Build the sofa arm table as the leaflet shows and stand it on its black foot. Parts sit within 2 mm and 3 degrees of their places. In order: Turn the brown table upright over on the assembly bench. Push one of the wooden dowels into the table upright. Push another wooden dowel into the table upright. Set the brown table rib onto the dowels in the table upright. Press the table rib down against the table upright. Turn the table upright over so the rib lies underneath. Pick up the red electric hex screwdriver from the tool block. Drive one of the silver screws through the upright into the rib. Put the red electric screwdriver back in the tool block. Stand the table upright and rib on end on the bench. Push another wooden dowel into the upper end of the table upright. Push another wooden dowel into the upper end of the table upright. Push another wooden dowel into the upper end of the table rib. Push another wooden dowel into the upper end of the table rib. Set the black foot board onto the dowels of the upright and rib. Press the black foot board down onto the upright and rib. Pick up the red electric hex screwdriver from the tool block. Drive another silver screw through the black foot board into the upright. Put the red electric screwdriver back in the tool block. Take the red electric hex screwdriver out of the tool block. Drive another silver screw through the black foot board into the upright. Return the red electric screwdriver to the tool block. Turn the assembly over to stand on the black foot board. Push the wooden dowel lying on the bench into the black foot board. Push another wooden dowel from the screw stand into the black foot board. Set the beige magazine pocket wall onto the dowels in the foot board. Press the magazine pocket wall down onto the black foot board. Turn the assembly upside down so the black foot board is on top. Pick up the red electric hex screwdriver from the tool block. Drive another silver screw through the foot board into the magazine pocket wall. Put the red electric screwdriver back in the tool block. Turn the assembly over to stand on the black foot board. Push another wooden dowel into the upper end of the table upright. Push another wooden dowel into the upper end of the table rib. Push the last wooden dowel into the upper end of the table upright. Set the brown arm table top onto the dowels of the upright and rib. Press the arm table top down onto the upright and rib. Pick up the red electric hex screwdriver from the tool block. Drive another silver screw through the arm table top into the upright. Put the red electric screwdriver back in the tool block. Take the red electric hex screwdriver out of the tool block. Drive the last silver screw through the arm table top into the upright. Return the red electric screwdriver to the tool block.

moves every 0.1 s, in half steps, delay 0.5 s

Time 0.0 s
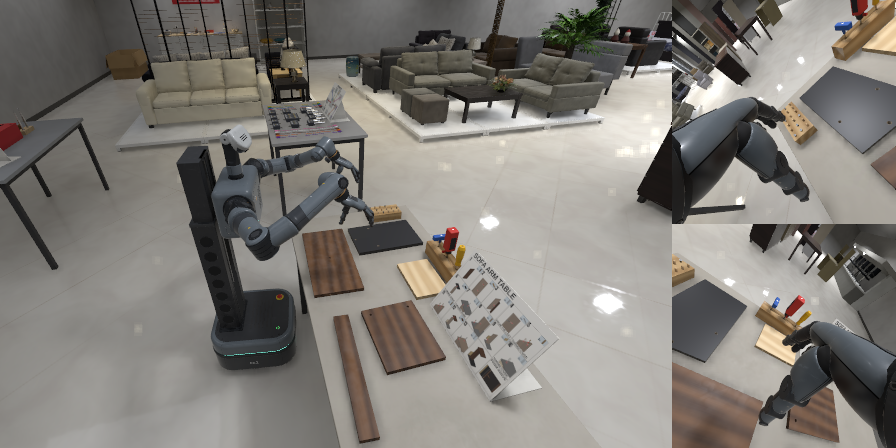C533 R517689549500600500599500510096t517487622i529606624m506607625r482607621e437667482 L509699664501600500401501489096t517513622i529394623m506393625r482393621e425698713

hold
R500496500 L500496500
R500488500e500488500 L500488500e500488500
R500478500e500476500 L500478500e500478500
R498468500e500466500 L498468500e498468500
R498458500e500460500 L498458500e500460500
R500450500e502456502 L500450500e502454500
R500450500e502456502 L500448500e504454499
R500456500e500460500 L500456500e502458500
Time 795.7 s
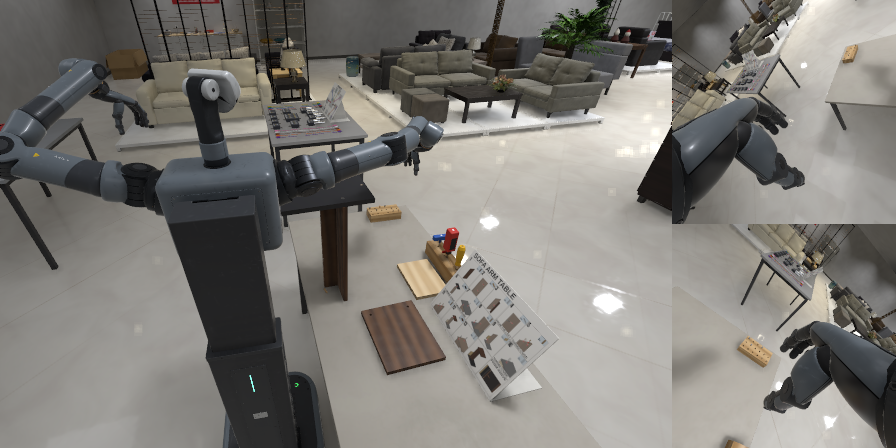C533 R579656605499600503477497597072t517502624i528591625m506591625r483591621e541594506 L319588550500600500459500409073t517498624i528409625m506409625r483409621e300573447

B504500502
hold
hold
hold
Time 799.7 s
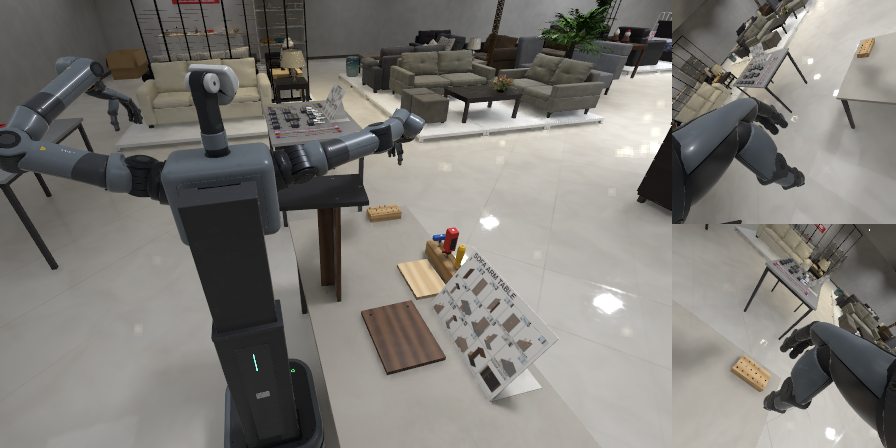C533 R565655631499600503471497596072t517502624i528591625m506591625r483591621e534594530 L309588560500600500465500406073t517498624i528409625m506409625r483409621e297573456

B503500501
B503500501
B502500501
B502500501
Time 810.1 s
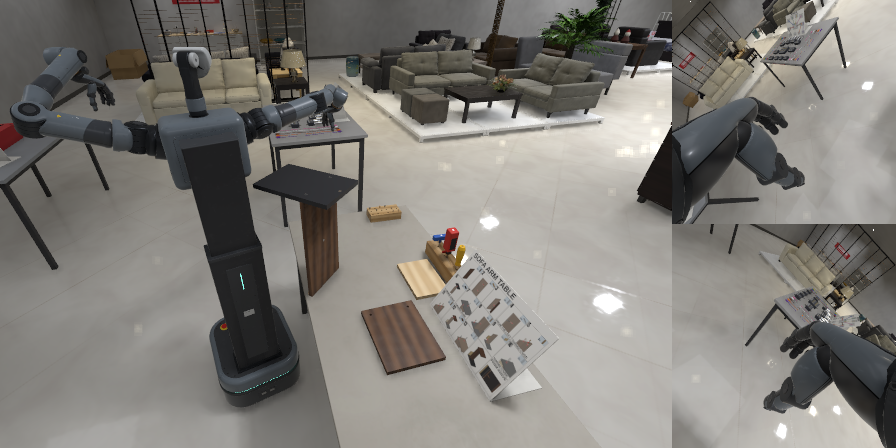C533 R485656748498600503452497588072t517502624i528591625m506591625r483591621e474594644 L249588626500600500485500401073t517498624i528409625m506409625r483409621e259573521

B500500485
B500500486
B500500487
B500500489
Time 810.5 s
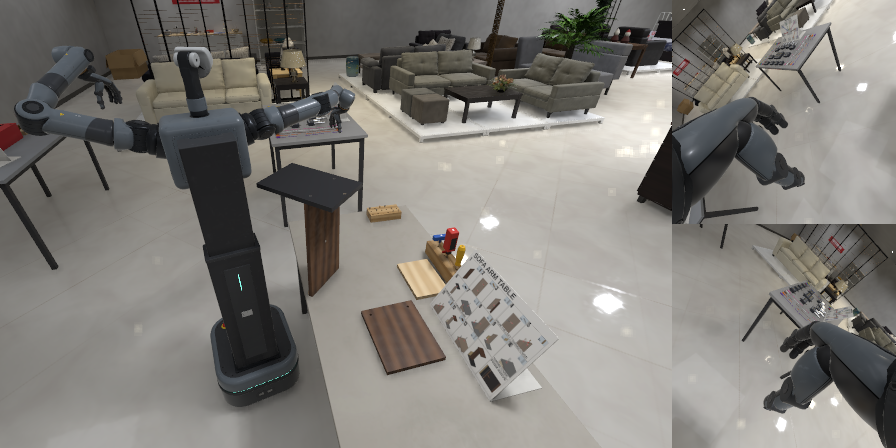C533 R497656741498600503457497590072t517502624i528591625m506591625r483591621e480594638 L254588633500600500479500402073t517498624i528409625m506409625r483409621e257573529

B500500490
B500500491
B500500492
B500500494
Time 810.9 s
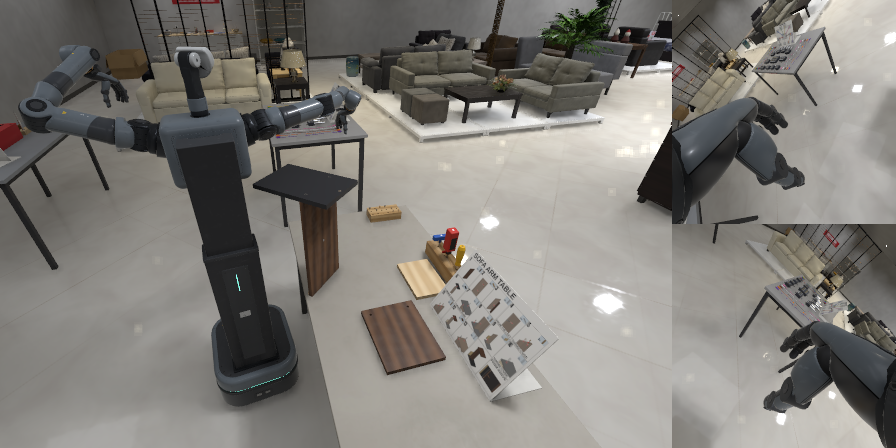C533 R505656736498600503461497592072t517502624i528591625m506591625r483591621e484594633 L257588639500600500475500403073t517498624i528409625m506409625r483409621e256573534

B500500496
hold
B500500499
hold
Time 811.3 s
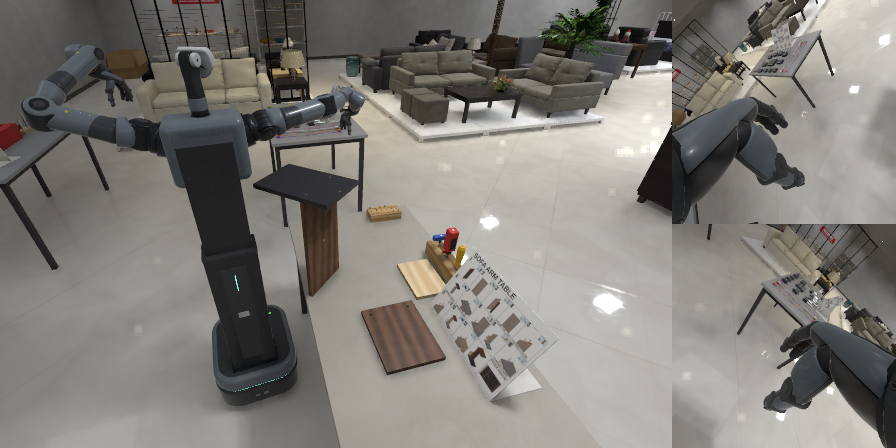C533 R510656732498600503464497593072t517502624i528591625m506591625r483591621e486594630 L260588642500600500472500404073t517498624i528409625m506409625r483409621e256573538

B500500499
hold
B500500498
B500500497
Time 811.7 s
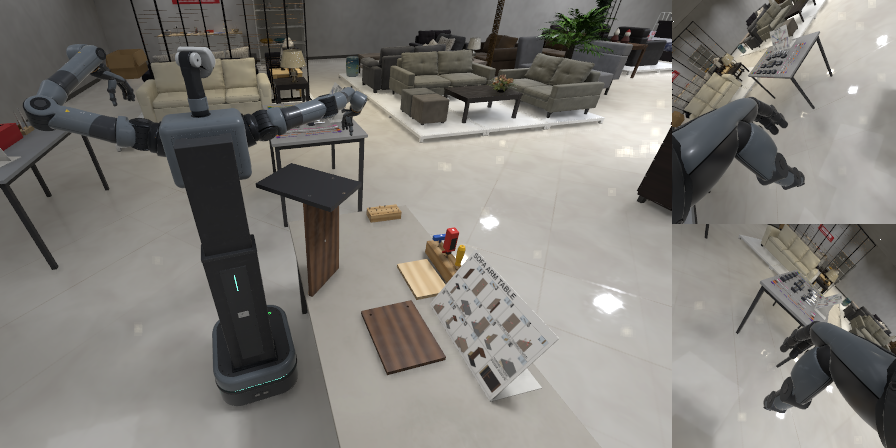C533 R511656731498600503465497594072t517502624i528591625m506591625r483591621e487594629 L261588643500600500472500404073t517498624i528409625m506409625r483409621e255573539

B500500496
B500500496
B500500495
B500500495
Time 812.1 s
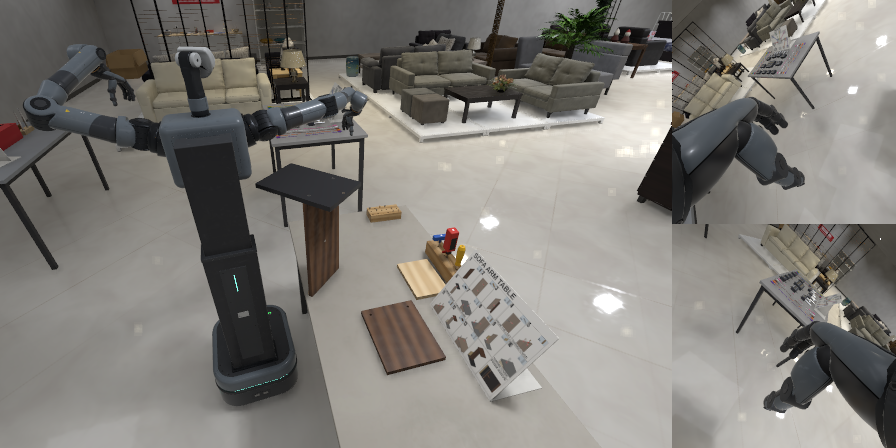C533 R512656731498600503465497594072t517502624i528591625m506591625r483591621e487594629 L261588643500600500471500404073t517498624i528409625m506409625r483409621e255573539

B500500494
B500500494
B500500494
B500500493
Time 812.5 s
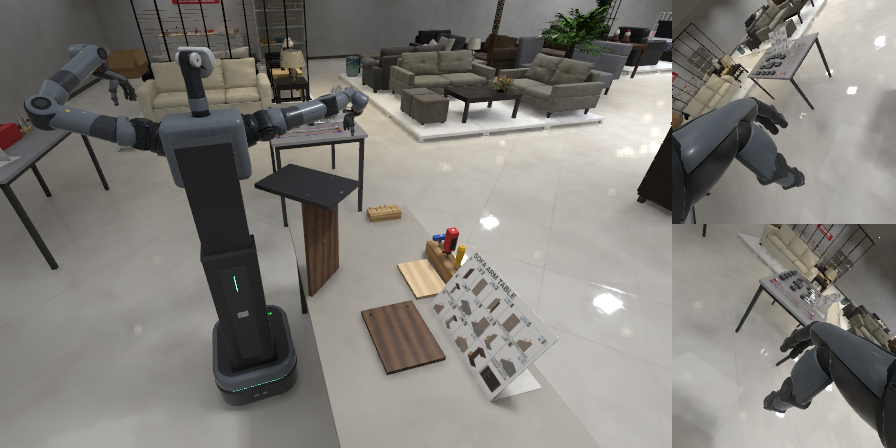C533 R514656730498600503466497594072t517502624i528591625m506591625r483591621e487594628 L262588645500600500470500404073t517498624i528409625m506409625r483409621e255573540

B500500493
B500500492
B500500493
B500500492
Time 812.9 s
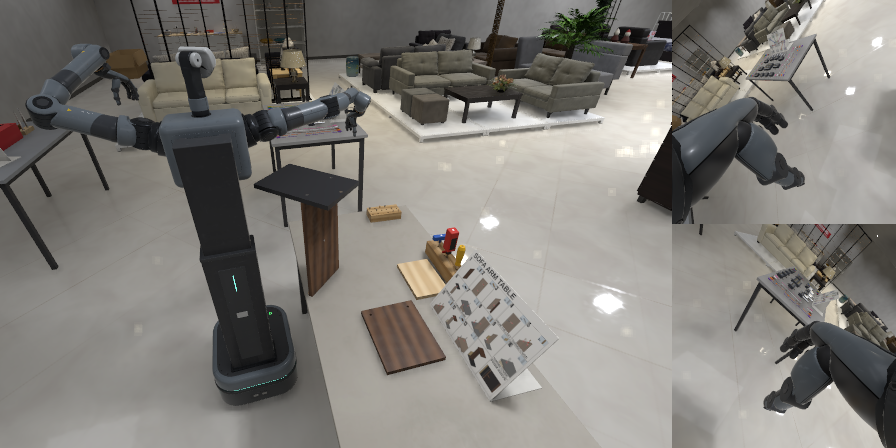C533 R517656727499600503468497595072t517502624i528591625m506591625r483591621e489594626 L264588647500600500469500405073t517498624i528409625m506409625r483409621e255573542

B500500492
B500500491
B500500491
B500500491
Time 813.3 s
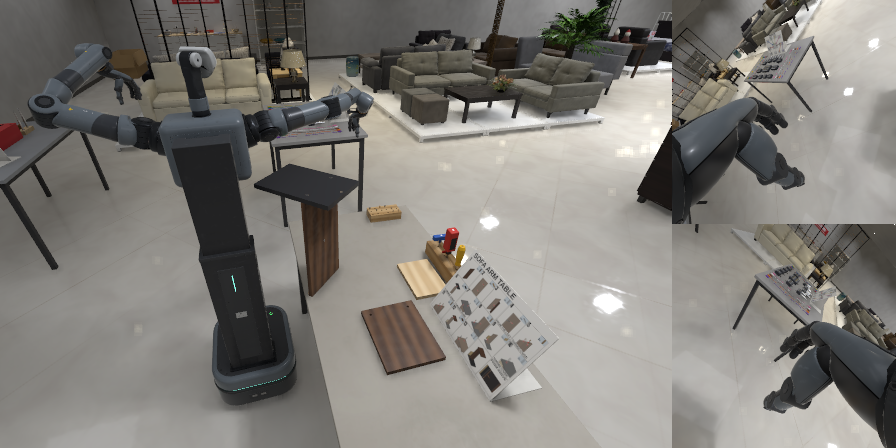C533 R521656724499600503470497595072t517502624i528591625m506591625r483591621e491594623 L266588649500600500466500406073t517498624i528409625m506409625r483409621e255573546

B500500491
B500500491
B500500491
B500500492
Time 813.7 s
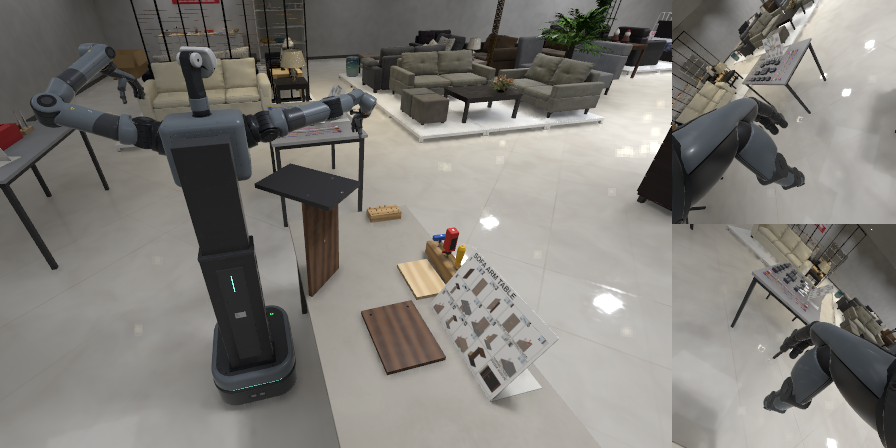C533 R525656720499600503472497596072t517502624i528591625m506591625r483591621e492594621 L268588652500600500464500407073t517498624i528409625m506409625r483409621e255573548

B500500492
B500500491
B500500491
B500500491
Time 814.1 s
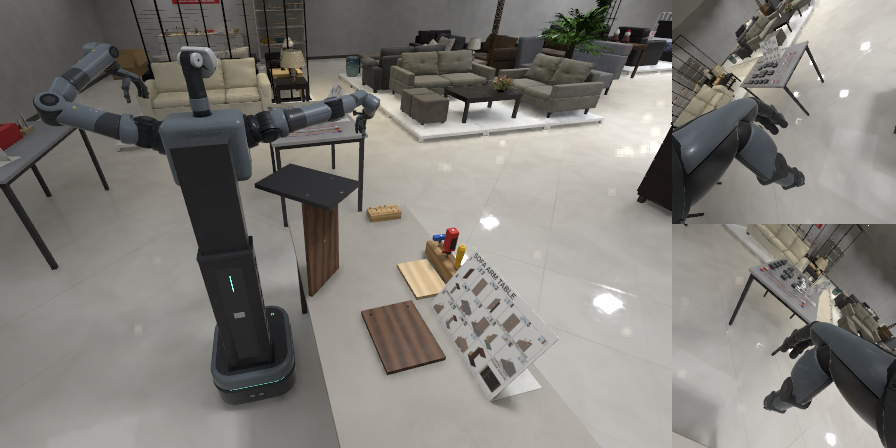C533 R529656716499600503475497597072t517502624i528591625m506591625r483591621e494594618 L271588655500600500462500408073t517498624i528409625m506409625r483409621e255573552

B500500492
B500500492
B500500493
B500500493
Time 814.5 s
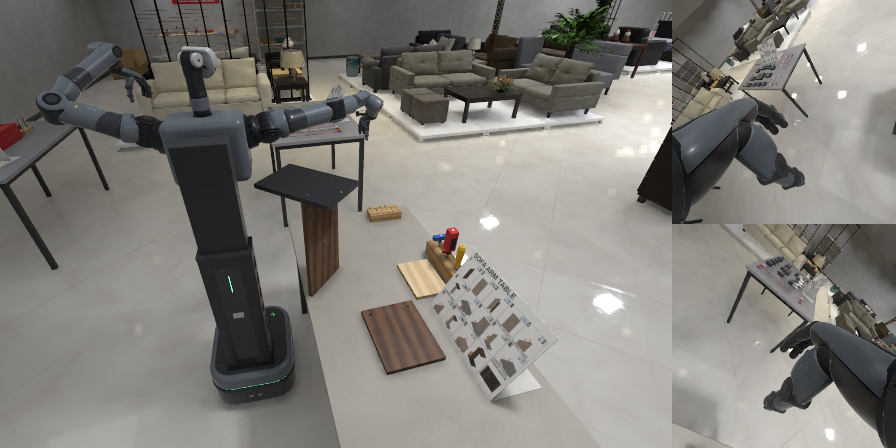C533 R534656712499600503478497597072t517502624i528591625m506591625r483591621e496594614 L274588658500600500459500409073t517498624i528409625m506409625r483409621e255573556

B500500494
B500500494
B500500494
B500500494
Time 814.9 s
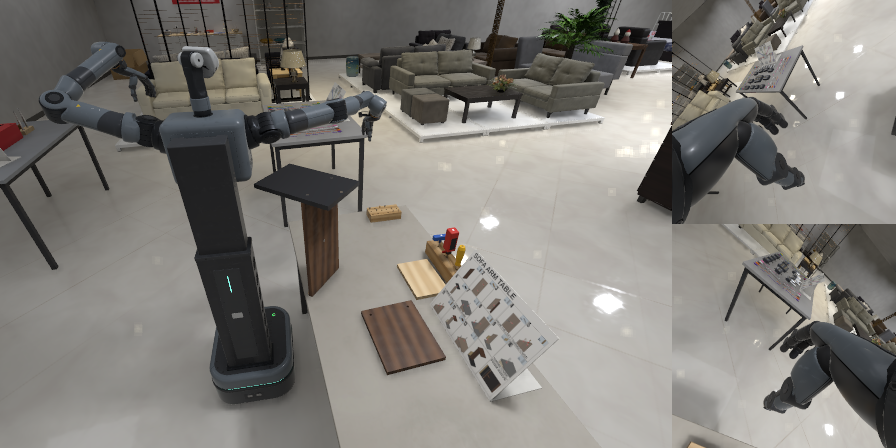C533 R538656709499600503480497598072t517502624i528591625m506591625r483591621e497594612 L276588660500600500457500410073t517498624i528409625m506409625r483409621e255573558

B500500495
B500500496
B500500496
B500500497
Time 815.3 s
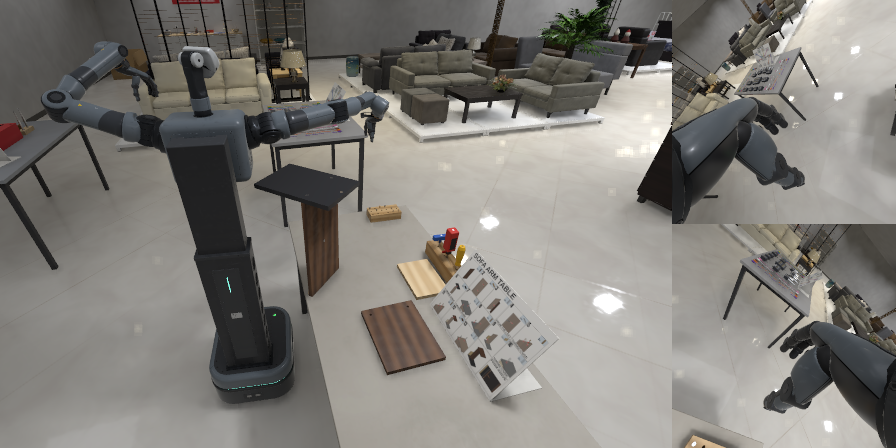C533 R541656705499600503482497598072t517502624i528591625m506591625r483591621e498594609 L279588663500600500455500411073t517498624i528409625m506409625r483409621e255573561

B500500497
hold
B500500498
hold
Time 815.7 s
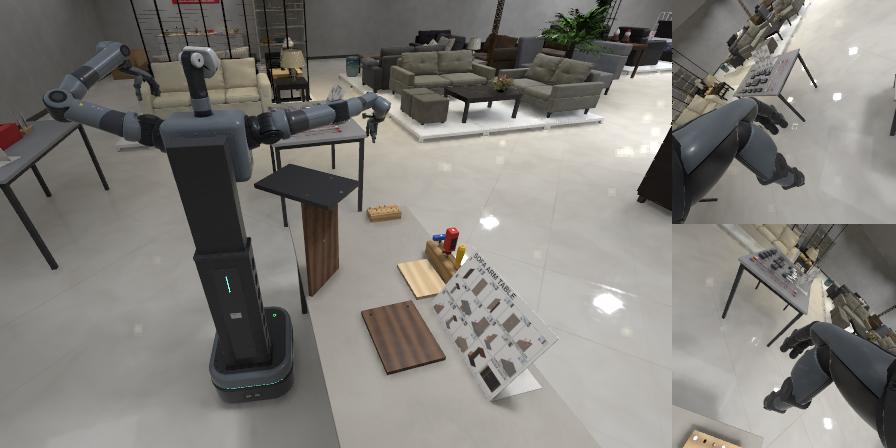C533 R543656703499600503483497599072t517502624i528591625m506591625r483591621e499594608 L280588664500600500454500411073t517498624i528409625m506409625r483409621e255573562

B500500498
B500500490
B500500474
R504500498 L503500501 B500500456
